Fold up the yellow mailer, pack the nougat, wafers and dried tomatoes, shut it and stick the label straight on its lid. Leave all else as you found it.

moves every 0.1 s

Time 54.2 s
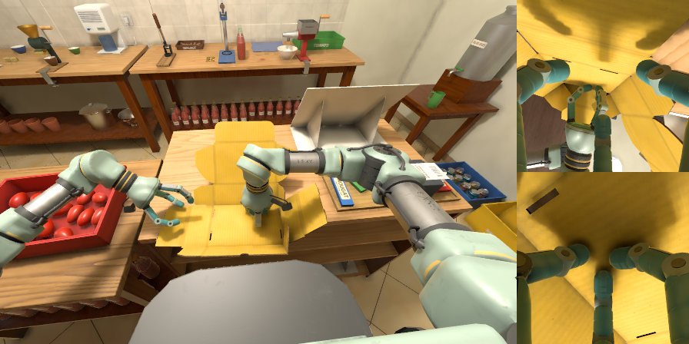C548 R500639331501600502414502449012t500481641i511506640m490506639e569579324 L442628331572569494455553572066t500541646i535479646m464479647e372590269

Rt500487506
Rt500482509i516509507 L500498498
Rt500482508i515509506m486509506
Rt500482507i514509506m487509505
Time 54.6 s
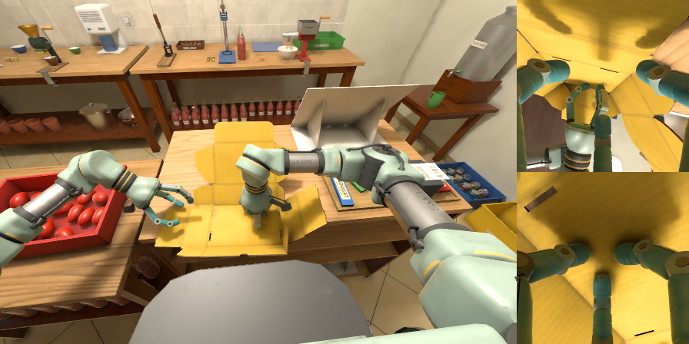C548 R500638331500600502414501448028t500478644i519510643m480511644e570579325 L442628331572569494455553572066t500541646i535479646m464479647e373590270

Rt500481506i514509505m487508505 L502499501
R502500501500500500500t500480506i514509505m487509505
Rt500479505i515510505m487508504 L501499500
Rt500483504i512508504m489506503
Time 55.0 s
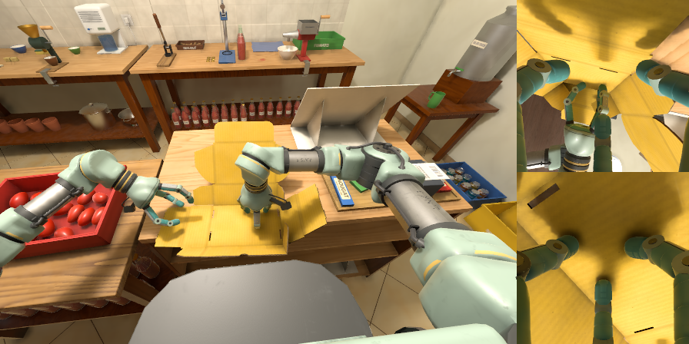C548 R499637331501600502415502448052t500464649i528516647m471518648e569578325 L442628331572569494455553572066t500541646i535479646m464479647e373589269

Rt500491501m494503501
R502504497t500496500
Rt500499500i507505502m499500501
R505511495498500501500t500503499i506505501m500499500 L502497500
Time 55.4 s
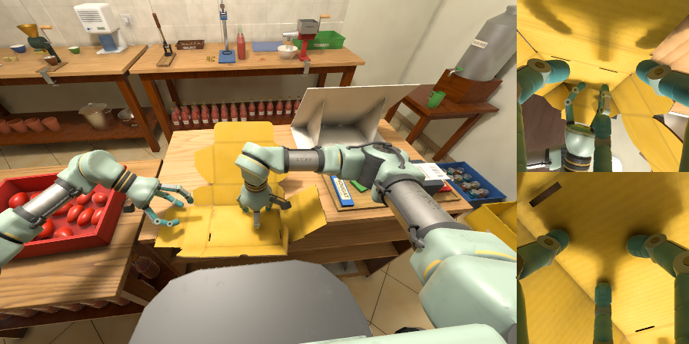C548 R499637331500600502415501448059t500457649i529516647m468519648e569578325 L442628330572569494455553572066t500541646i535479646m464479647e372589269

R507517494t500506499m501499500 L503495500
R508519493498500500500t500508499i505504502m502498500 L503495501
Rt500510499m504496500
Rt500512498i505501502m505495499 L502499501
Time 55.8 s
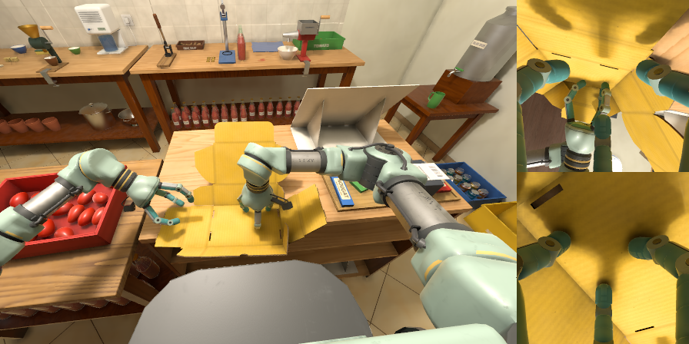C548 R500637331499600502415501447059t500460648i528518646m467520648e571579325 L442627331572569494455553572066t500541646i535479646m464479647e373589270

Rt500513498m507494499
Rt500513498i505500503m509493499
R505518494497501499500t500511498i505500503m511492498
Rt500509498i505499503m513491498
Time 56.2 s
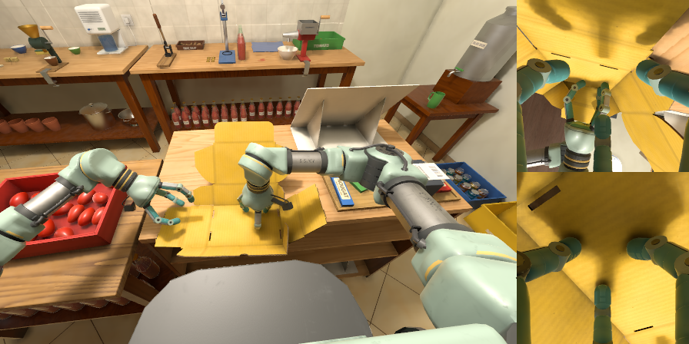C548 R500637331498600502415499448050t500471646i527517646m466519647e571579325 L442627331572569494455553572066t500541646i535479646m464479647e373589270

Rm515491498
Rt500501500m516492498
Rt500496501m517492498 L502499501
Rt500494502m516493498
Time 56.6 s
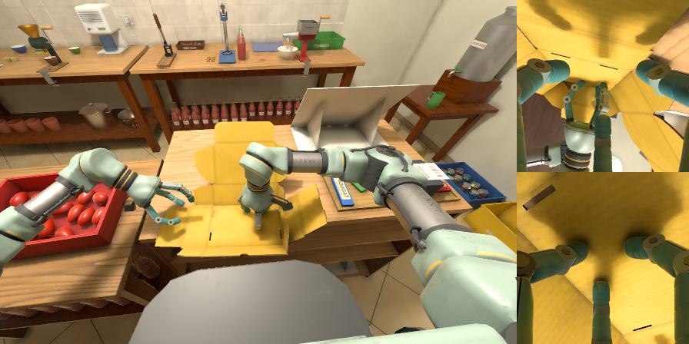C548 R500637330497600500415498448040t500476645i526515645m473514646e572580324 L443627331572569494455553572066t500541646i535479646m464479647e373589270

Rt500493502i505502504m512495498
Rt500492503m506498499
R501499500500500500500t500490503m498502501
Rt500489503i508502505m492505502
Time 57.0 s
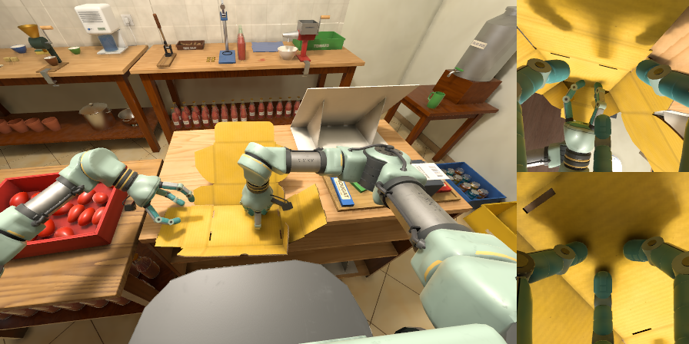C548 R500637330499600499415499448032t500474645i524515646m484510645e571579325 L443627331572569494455553572066t500541646i535479646m464479647e373589271

Rt500490503m491505502
Rt500496501m493504501
Ri506501502
Rt500499500
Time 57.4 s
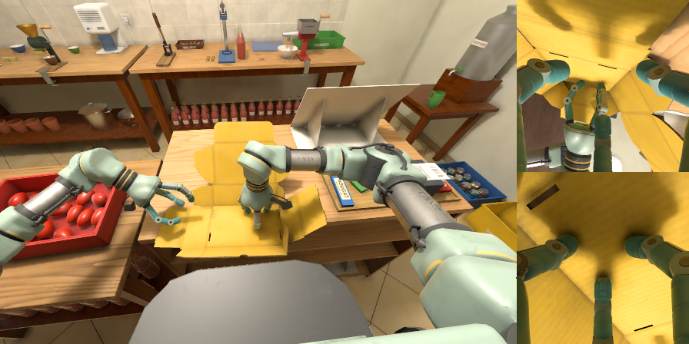C548 R499637330499600499415498448047t500466648i527516648m475515647e570579324 L442627331572569494455553572066t500541646i535479646m464479647e373589269

R504507497t500501500
R506514496501500499500t500502499i506501501 L500499498
R507517496t500503499
Rt500503499
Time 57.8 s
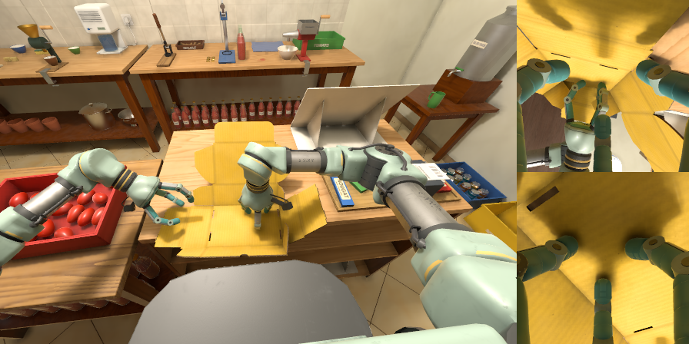C548 R500637330499600501415500448046t500467647i526516646m474515647e571579325 L442627331572569494455553572066t500541646i535479646m464479647e373589270

R505516496t500503500
hold
Rt500504500i507499503
hold
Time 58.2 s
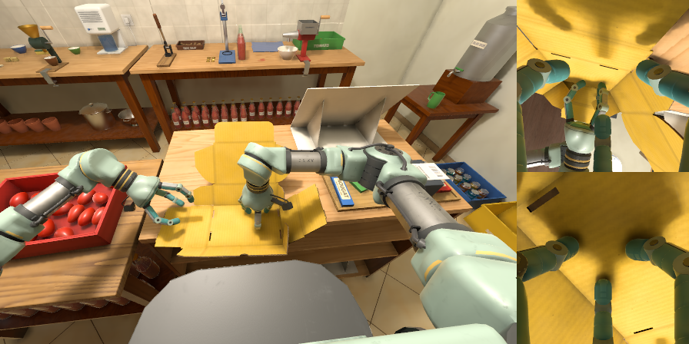C548 R500637331499600501415500448046t500467647i526517646m474516646e571579325 L442627331572569494455553572066t500541646i535479646m464479647e373589270

Rt500505500i507498503 L500500506
L499503515
Ri508497503 L503507527
Rt500506499 L509511535
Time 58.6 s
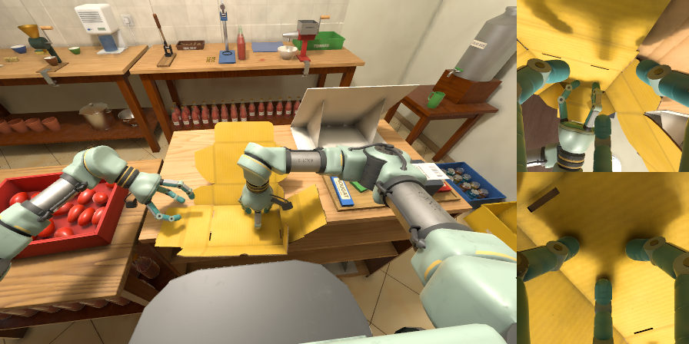C547 R500637331500600501415500448046t500468647i526517646m474516646e571579325 L442628336572569494455553572066t500541646i535479646m464479647e375590274

L521510528
Ri508496503 L534507510
Rt500507500m499499501 L536497489498495500500
L529483473494488498500
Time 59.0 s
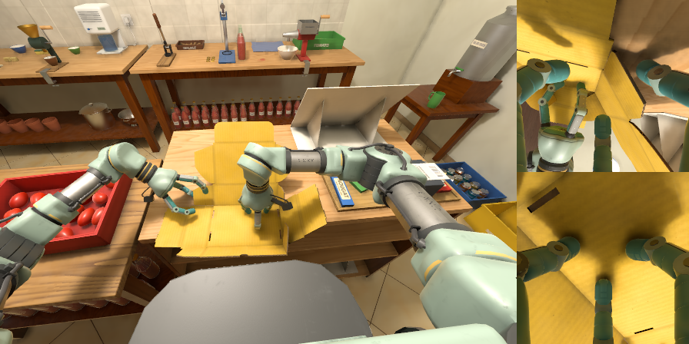C548 R500637330500600501414500448046t500468647i526517646m474516646e570579325 L452631341572569494455554571066t500541646i535479646m464479647e382593280

Ri509495504m499498501 L523473469489481494500
Rt500507499i509494503 L528471473485477489500
Ri509494503 L537477485486477483500t500498500
L544485498490481478500
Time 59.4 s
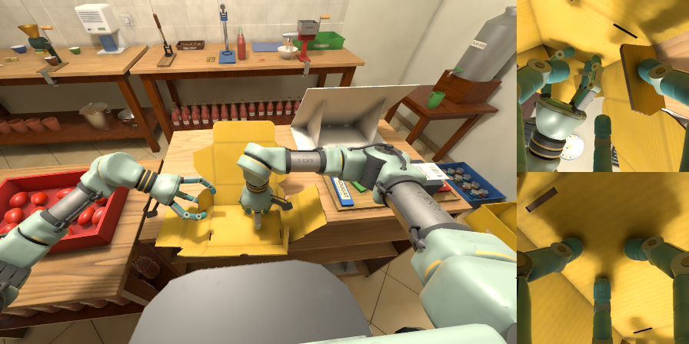C547 R500637330500600501415500448042t500472647i525515646m474514647e571579325 L462622332580560504446569548068t500543647i535479646m464479647e379598272

Ri510495503 L543497510495485479500t500497500
Rt500502499 L532505514498490486500t500497500
hold
Rt500501500 L506502504
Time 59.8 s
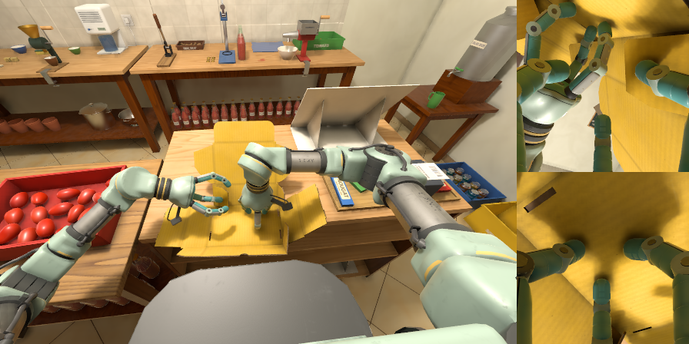C547 R500637330499600500414499448041t500474646i525515646m473514646e571579325 L474621336589544514454581537066t500540647i536479646m464479647e386609269

Rt500499501i511496504m500501501
Rt500498501
R501499500500500500500m500502501 L501499500
Rt500497501i512497504
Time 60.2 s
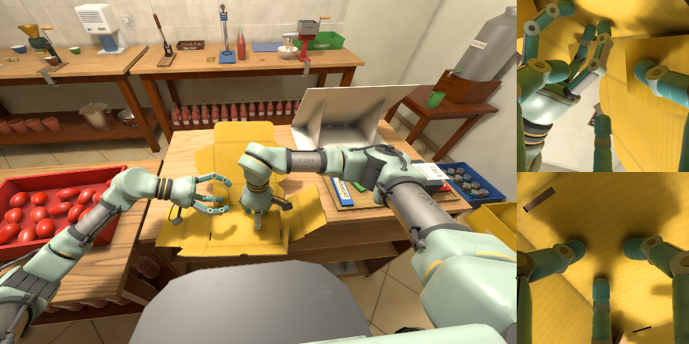C548 R500637330499600500414499448041t500473646i525514647m473514647e571579325 L474621336589544514454581537065t500540646i536479646m464479647e386609269

Rt500497500m500502500 Lt500501500
Rt500498500i508499501
hold
Ri506500500 Lt500502500
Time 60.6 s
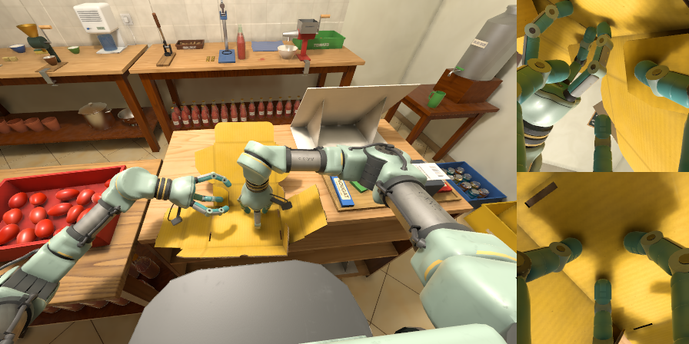C548 R499636330498600500414498448046t500470647i530512648m474515647e570579324 L474621336589544514454581537065t500540646i536479646m464479647e385609268

Ri506500500
Ri505500500 Lt500502501
R503504498i504501500 L503501501500499500500
R506511497501500499500 L509504504500498499500
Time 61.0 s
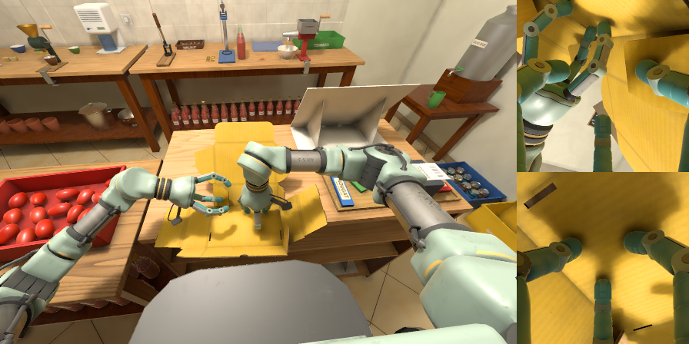C548 R499637330498600500414499448046t500470647i530512647m473515647e570579324 L474621336589544515454581537066t500541647i536479646m464479647e386609268

R507515496501499498500i503501501 L513507507500497498500
R507515496i502502502 L513509510500497499500t500501500
R506515497i501502502m501499500 L509507509
Rt500498501 L502500502500500500500
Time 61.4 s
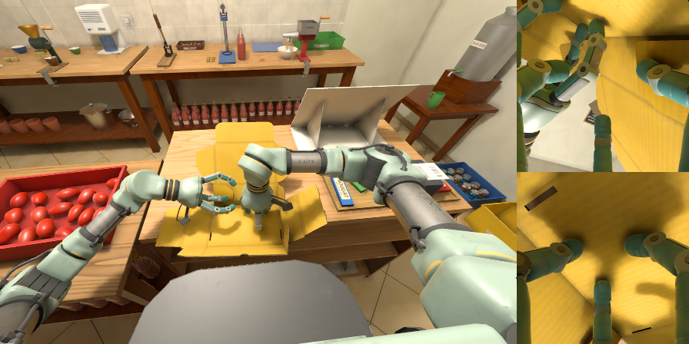C547 R500637330499600501415500447046t500471646i529514645m472516646e571579325 L478624339589542517454582535067t500542647i536479646m464479647e390612271

Ri501502503m503499500 L493492493500502501500
Rt500497501i501502503 L483485484500505503500
Ri500502503 L474483480500507506500
Rt500496502m504498501 L467488482500508510500t500501499
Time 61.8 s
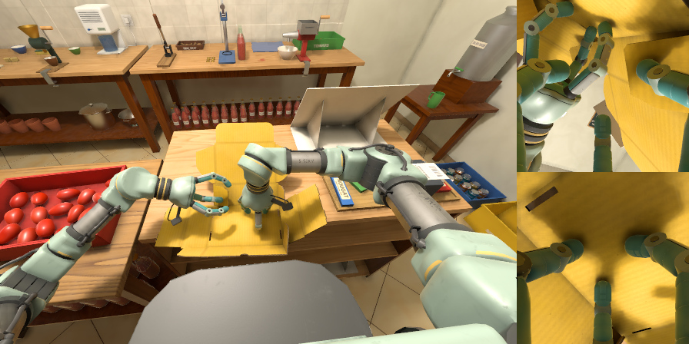C547 R500637330499600501415500447046t500472646i529514646m472516646e571579325 L472620335588545513453580538067t500542647i536479646m464479647e384607269

L466494487499508512500t500500499
Rt500495502i499503504m505498501 L472498493500507510500t500499500
L481499497500505507500
Ri498504503m506498500 L491500499
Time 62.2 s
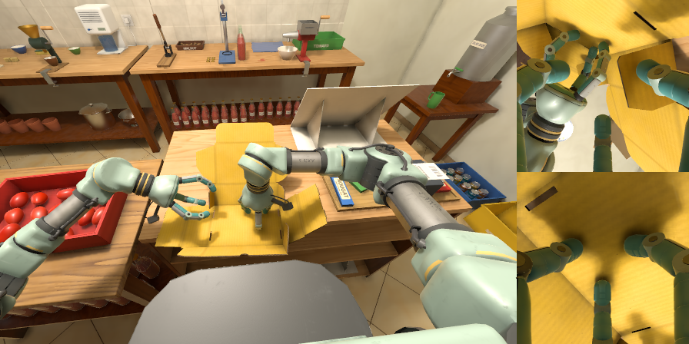C547 R500637330499600501415499447046t500471647i528514646m472516647e571579325 L461619331583556506447574542066t500542647i536479646m464479647e377599269

Rt500495501
Ri498505503m507497499
hold
Rm508497499
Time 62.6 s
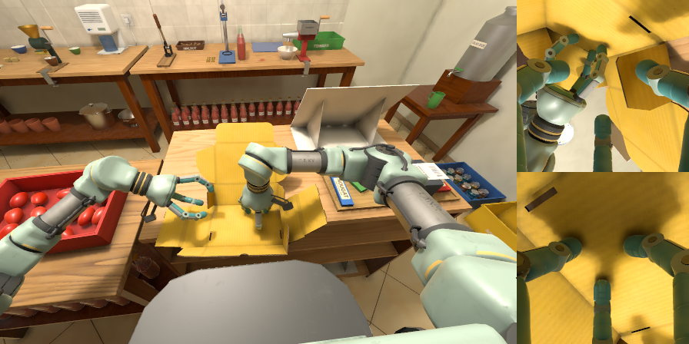C547 R500637330499600500415499447045t500470647i527514647m473515647e571579325 L460620331582557505447573543066t500541647i536479646m464479647e377598269

Ri498506503 L498500497497498499500
L491503490490493496500
Rm501500500 L481506479480487493500
L470510468470481488500
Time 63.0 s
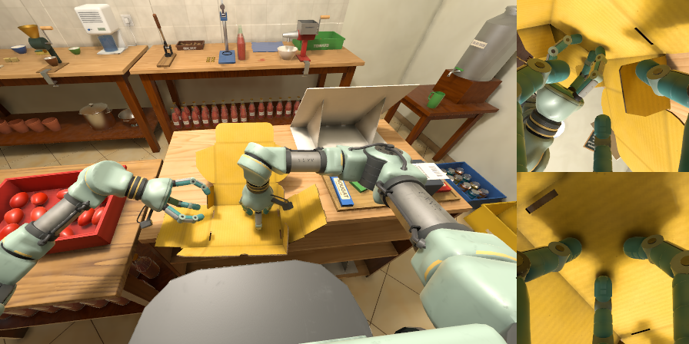C547 R500637330500600500415500447041t500470646i526514646m478513646e570579325 L457621328584554505447580529066t500541647i536479646m464479647e374598263

Rm499501500 L463512459462478486500
Ri499506503 L461514453459479484500
Rm498502501 L467513450464483486500
Rm497502501 L481512446476489491500
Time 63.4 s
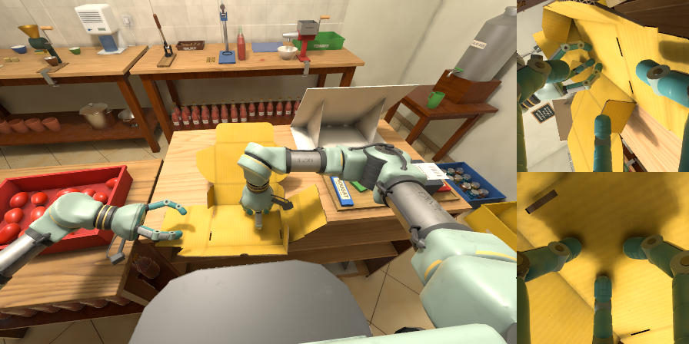C547 R500637330500600500415500447041t500470646i526514646m477513646e571579325 L443625311591540506462589475066t500541647i536479646m464479647e366595242

L500510452488495496500
Ri500507503m496503501 L525508470e500503481
Rm496503501 L538502494500501499500
Ri501507503m495503501 L536491518503504500500
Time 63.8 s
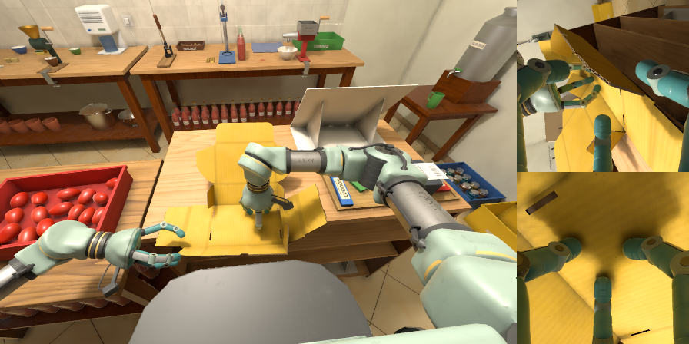C547 R500637331500600500415500447042t500470646i525515646m476514646e571579326 L448628299593537506467587464066t500541647i536479646m464479647e365595234

Rt500496502m495503501 L528481532507507501500
Ri502507503m495503501 L527474536511511501500
Rt500496502m495503501 L534474527513514500500
L543480513514515500500
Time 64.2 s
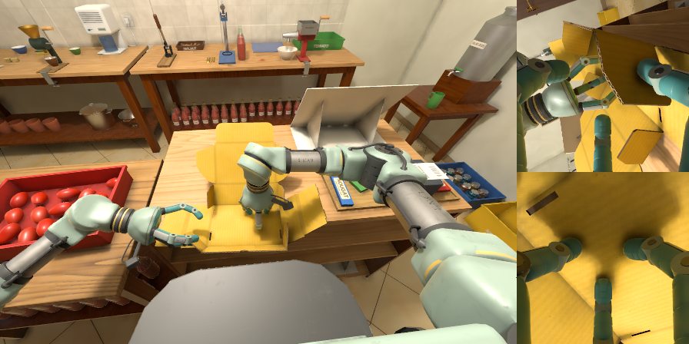C547 R501637330501600500415500447043t500470647i525515646m475515646e570579325 L459621310593537499463591479068t500543647i536479646m464479647e371601250

Ri502507503m495503502 L548491498513514499500
Ri503506503 L545504485512513499500t500497499
L537513479510511499500
Rm495502502 L525516480508508499500
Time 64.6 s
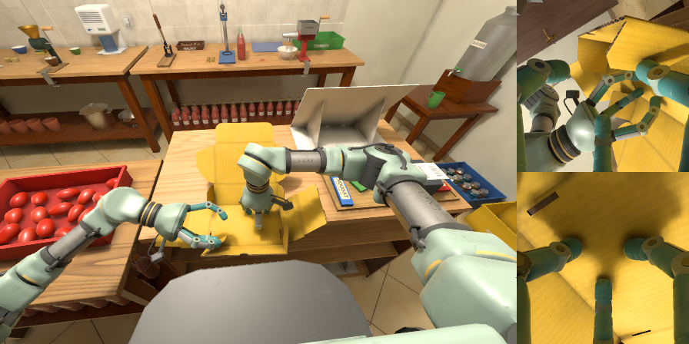C547 R500637330500600500415500447043t500470647i525516646m474516646e570579325 L475621306592538488462593500066t500540646i536479646m464479647e378607258

Rt500495502 L514511487
Ri504506504 L502502498501500500500
L492492508497497500500
L481485518493493501500t500502501
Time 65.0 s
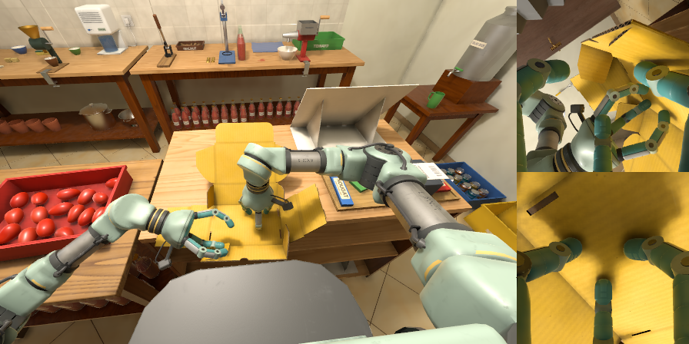C547 R500637330500600500415501447043t500470647i525515646m474515646e570579325 L477622304592537487463593503065t500539646i536479646m464479647e379609258

L471483521491491501500
Rm494502502 L463487518491491501500t500502501
Ri505506503 L462493513492492500500
Rt500494502 L469498507494494500500
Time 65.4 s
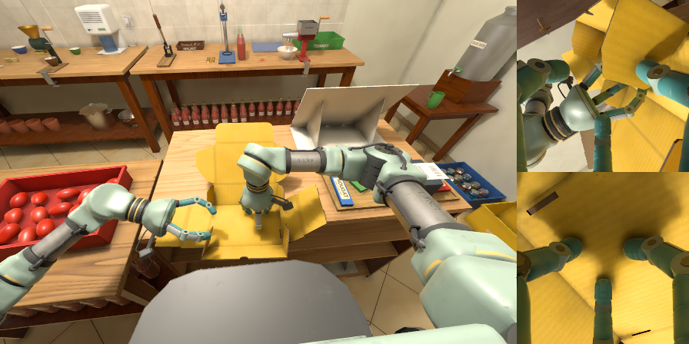C547 R500637330500600500415500447043t500470647i525515646m474515646e570579325 L465618311592537494462592489067t500542647i536479646m464479647e373602256

L475500504495495500500
Ri506506504 L477499503494496500500
Rm494502503 L479500506487494498500
L489506513474488494500
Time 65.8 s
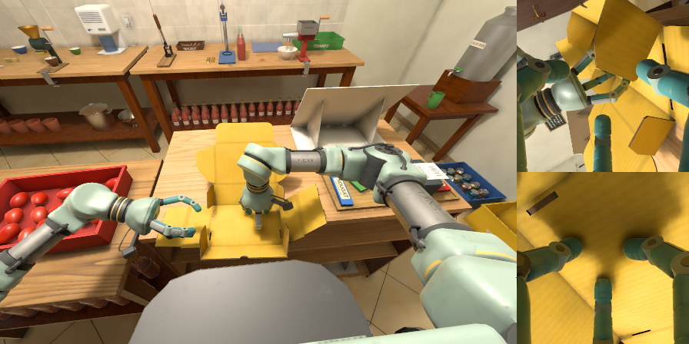C547 R500637330500600501415501447043t500470647i525515646m474515646e570579326 L455617313593536496464591478067t500542647i536479646m464479647e370599252

L499512519461484491500
Rt500495501 L507515523453482489500e517522508
Ri507507503m493502502 L508514522454484489500
L508512518462488490500
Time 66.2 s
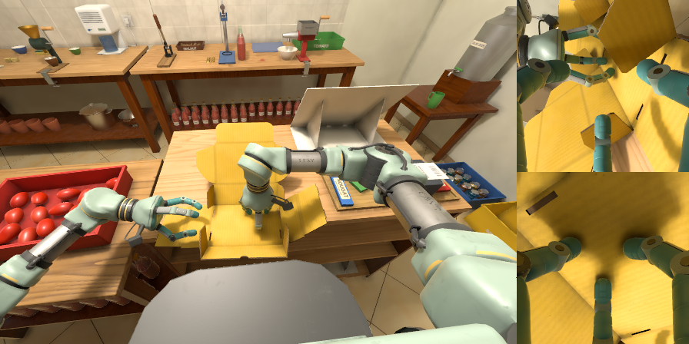C547 R500637330500600500415500447043t500470647i525515646m475515647e570579325 L456622320597523500484568428067t500542647i536479646m464479647e375605254

L506508512474492493500
Ri507507504 L504504507486496497500
L501501503495498499500
Rm492502503
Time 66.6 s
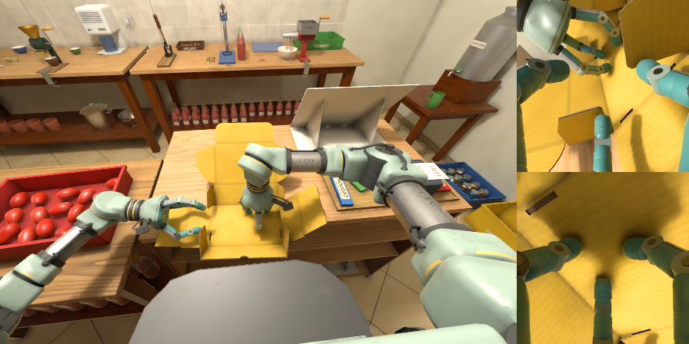C547 R500637330500600501415500447043t500469646i525515646m475515646e570579325 L457624323598517502493549413067t500542647i536479646m464479647e377608256

Ri508507504
Ri508508504
Lt500501500i502499501m498499501
Lt500516501i515492502m485492502
Lt500541496i536479497m464479497
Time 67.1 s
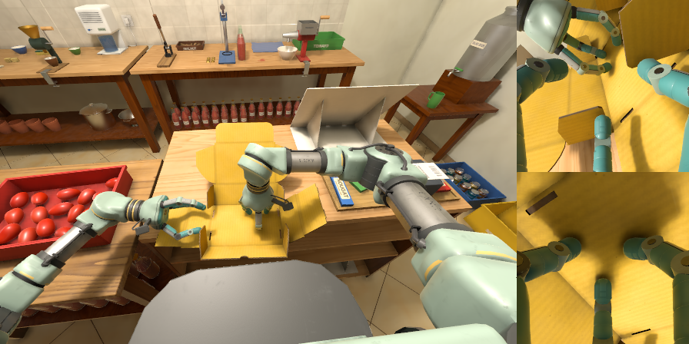C547 R500637330500600501415500447043t500469646i525515646m475515646e570579325 L457624323598517503494549413075t500546648i539477648m461477648e377608256

Ri509508504 Lt500557485i550471486m451471486
Rm491503502 Lt500548480i545474480m455474480
Lt500528484
Rt500496501
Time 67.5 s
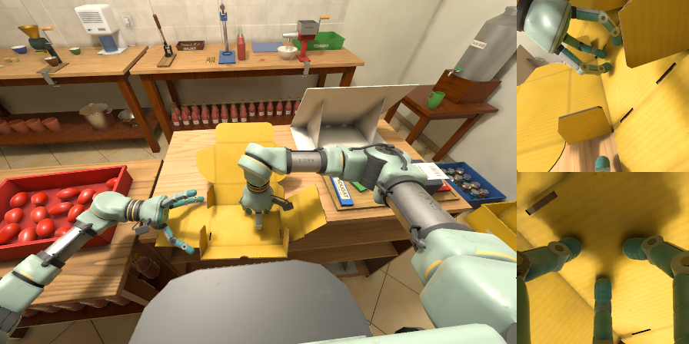C547 R500637330500600501415500447043t500470646i525515646m474515646e570579325 L457624323598517502494549413142t500600635i592447632m408447632e377608256

Rm491503503 Lt500509492
hold
Ri510509504m491503503 Lt500501498
L503501500
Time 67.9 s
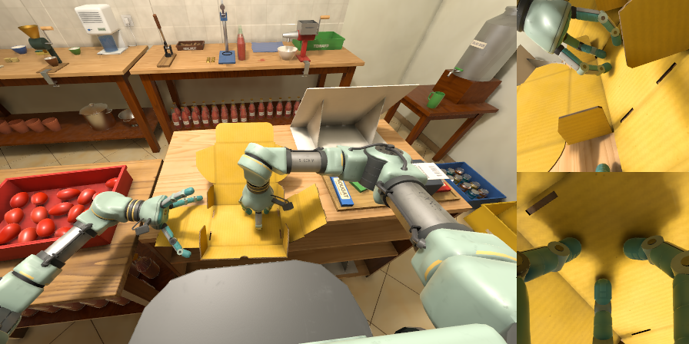C547 R500637330500600500415500447044t500470646i525515646m474515646e570579325 L457624323598517502494549413142t500608627i595445629m405445629e377608256

Rt500497502 L508504500502500500500
Rm490503503 L515506500504500499500
L521506501504500498500
L524505501503500498500
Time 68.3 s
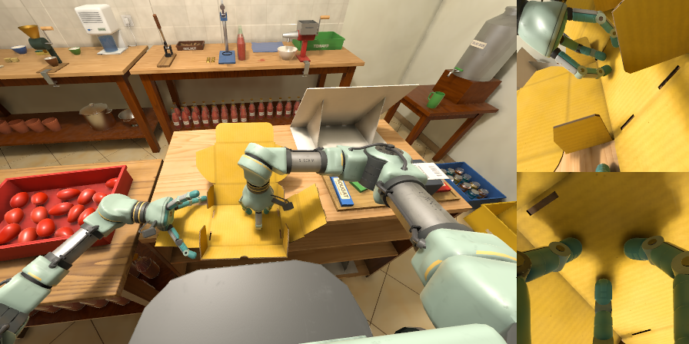C547 R500637330500600501415500447044t500470647i525515646m474516646e570579325 L461626323599516503494553415142t500609627i595445629m405445629e380610256

Ri511508504 L524503501502500498500
L522501501501500498500
L518500501500500498500
Ri511508505 L513499500
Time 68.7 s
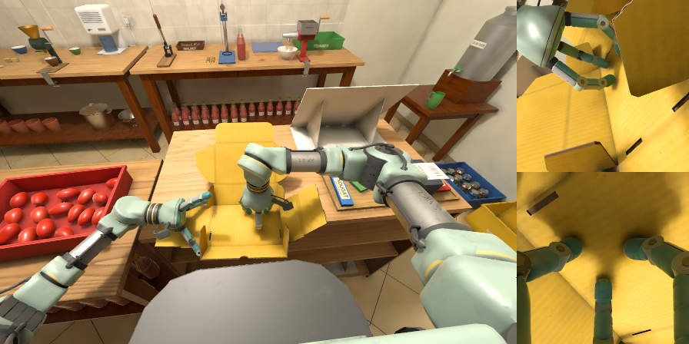C547 R500637330500600501415500447044t500470647i526515646m474516646e570579325 L469627324599513503496554416142t500609627i595445629m403444627e384614258

Rt500496501 L508499500
Ri512508505m489502503 Lm503501503
L503499500500501499500
Lm504502504
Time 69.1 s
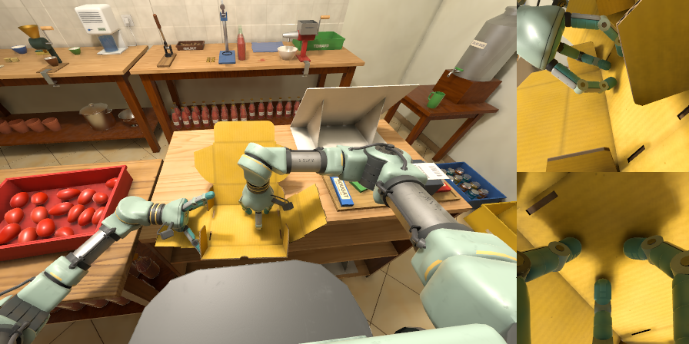C547 R500637330500600500415500447044t500470647i525515646m474515646e570579325 L471627324599513504496554416142t500609627i595445629m402444626e384615258

Rt500497501 Lm505502504
Ri512509504 L502499499m506503505
Ri513509504
hold
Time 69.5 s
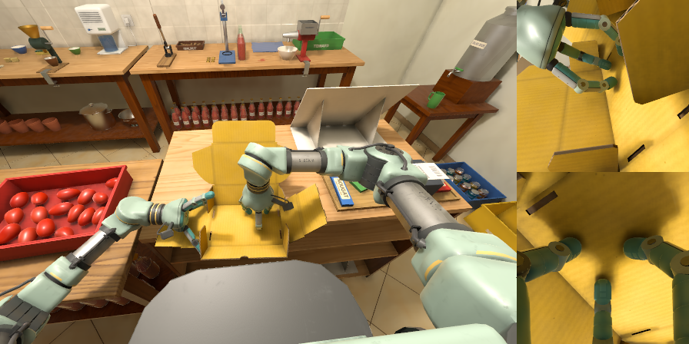C547 R500637330500600500415500447044t500470647i526515646m474515646e571579325 L471627324599512504497554416142t500609627i595445629m406445629e384615257

hold
Ri513510504
Lt500497502i497502502
Rt500498501 L503496498499501499500t500488510i489507508m501500501
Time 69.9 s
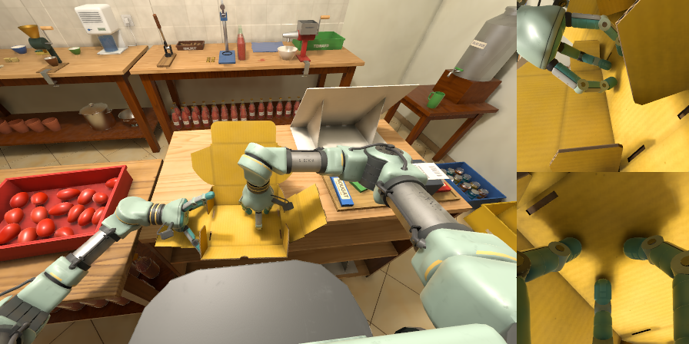C547 R500637330500600500415500447044t500470647i526515646m474515646e571579325 L471627324599512504497554416142t500607628i593446630m406446630e384615257

L504493498498501498500t500488510i489506508m500500501
Ri514510504 L503490498498501497500t500501499i489506508
L502487499497501496500i491505507m501500501
L501486500498501496500i495503504
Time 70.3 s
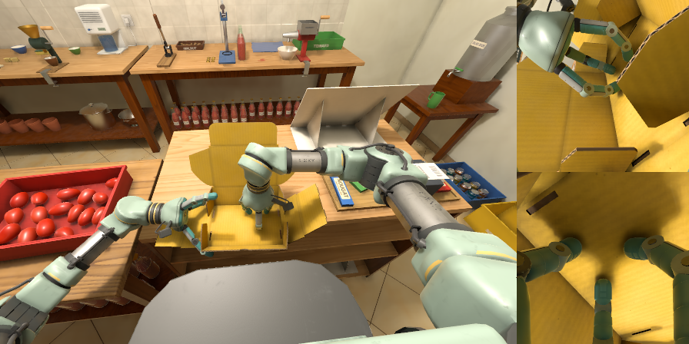C547 R500637330500600500415500447044t500470647i526515646m474515646e571579325 L471624323599510503498552414142t500606629i580453640m401444626e384614257

L499486500498501497500i495503504
L499486500499501497500t500496503i496502502m506502505
L498486500499501497500t500493505i493504503m507504507
L499489500499500497500t500493505
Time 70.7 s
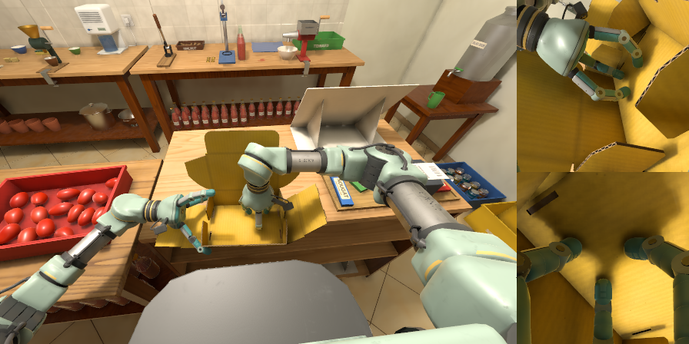C547 R500637330500600500415500447044t500470647i526515646m474515646e571579325 L470619323600506503499550414142t500604631i574457643m404445629e383614257

L499491500499500497500m505503505
L499495500t500493505i495503503m508504506
Ri514510505m488502504 L499497500
L499499500t500494505i495503503m508504506
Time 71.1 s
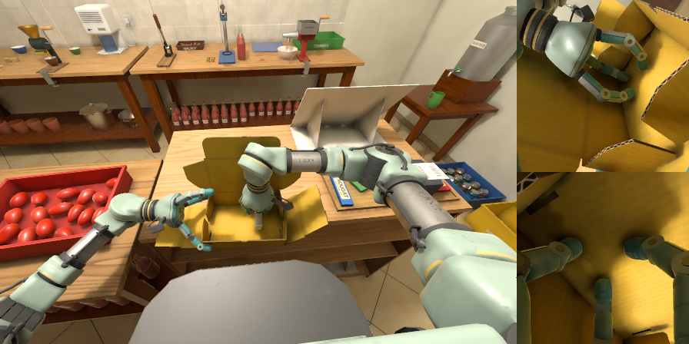C547 R500637330500600500415500447044t500470647i526515646m474515647e571579325 L469618323600504503500550413142t500599635i569460646m409448632e383614257

L499499500t500493505i494504503m507504505
Ri514510504m488502503 L499500500t500492505i493504503m508505505
Lt500491505i492504503m509506506
L500501500t500491505i492505503m510507506
